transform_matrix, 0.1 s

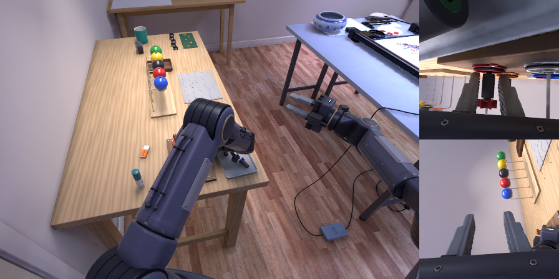R 725 61 245, 25 97 0, -1 0 -100, 36. L 595 354 35, 9 86 -50, -99 10 1, 23. Camera 47 35 723, 62 30 -73, 44 -90 0
right matrix: 0.969 -0.006 0.249 0.725 -0.249 -0.001 0.969 0.061 -0.005 -1.000 -0.002 0.245; gripper: 0.036
left matrix: -0.056 -0.995 0.086 0.595 -0.494 0.103 0.863 0.354 -0.868 0.005 -0.497 0.035; gripper: 0.023

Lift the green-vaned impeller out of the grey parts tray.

right matrix: 0.969 0.001 0.249 0.724 -0.248 -0.017 0.969 0.063 0.005 -1.000 -0.016 0.243; gripper: 0.029
left matrix: -0.055 -0.995 0.086 0.594 -0.494 0.102 0.863 0.349 -0.868 0.005 -0.497 0.041
